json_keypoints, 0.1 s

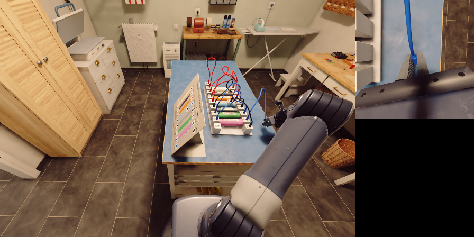R 577 -381 49, 46 0 -89, 28 -95 14, 13. Base. Camera 21 153 692, 68 1 -74, 2 -100 0
{"arm": {"points": [522.3, -381.6, 155.7, 572.7, -365.8, 46.7, 581.9, -396.7, 51.3]}, "base": [0.0, 0.0, 0.000]}

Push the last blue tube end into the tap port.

{"arm": {"points": [509.9, -377.8, 185.4, 565.3, -365.9, 79.1, 571.0, -384.9, 81.9]}, "base": [0.2, 0.0, 0.000]}
